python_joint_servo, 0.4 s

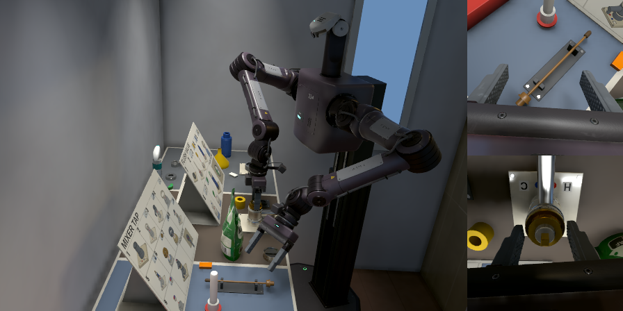R joints 112 -14 -123 98 -49 16 -147, 347 100 103, 0 0 -100, 20 98 0, 53. L joints 23 95 -63 126 -11 -46 -66, 445 416 108, 66 26 -70, 37 -93 0, 90. Torso joints 760. Base. Camera 814 1282 860, -27 -87 -41, -96 28 4
right.servo_j([1.949, -0.247, -2.151, 1.710, -0.859, 0.276, -2.567])
right.gripper.move(0.053)
left.servo_j([0.403, 1.665, -1.093, 2.194, -0.189, -0.796, -1.151])
left.gripper.move(0.090)
torso.move(0.760)
base.move(0.000, 0.000, 0.000)

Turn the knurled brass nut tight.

right.servo_j([1.948, -0.247, -2.151, 1.710, -0.859, 0.276, -2.565])
right.gripper.move(0.035)
